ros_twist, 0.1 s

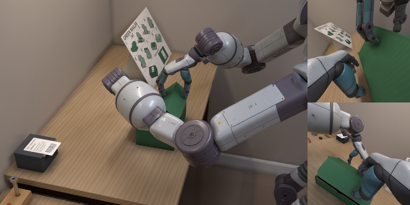R 600 -31 169, 2 10 -100, 99 10 3, 61, tips 21 17 153, 30 99 155, 6 98 155. L 741 11 68, -14 -1 -99, -8 100 0, 72, tips 22 -17 153, 30 -121 155, 6 -98 154. Base. Camera 327 1342 1028, 21 -81 -54, -97 -26 1

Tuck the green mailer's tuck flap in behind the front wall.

right_twist: {linear: {x: 0.033, y: 0.001, z: -0.075}, angular: {x: 0.03, y: -0.25, z: 0.00}}
right_gripper: {position: 0.059}
right_thumb: {thumb_x: 0.000, thumb_y: 0.000, thumb_z: 0.000}
right_index: {index_x: 0.000, index_y: 0.000, index_z: 0.000}
right_middle: {middle_x: 0.000, middle_y: 0.000, middle_z: 0.000}
left_twist: {linear: {x: -0.006, y: -0.002, z: -0.014}, angular: {x: 0.00, y: 0.00, z: 0.00}}
left_gripper: {position: 0.070}
left_thumb: {thumb_x: 0.000, thumb_y: -0.011, thumb_z: 0.000}
left_index: {index_x: 0.000, index_y: 0.044, index_z: -0.001}
left_middle: {middle_x: 0.001, middle_y: -0.009, middle_z: 0.000}
cmd_vel: {linear: {x: 0.000, y: 0.000}, angular: {z: 0.00}}
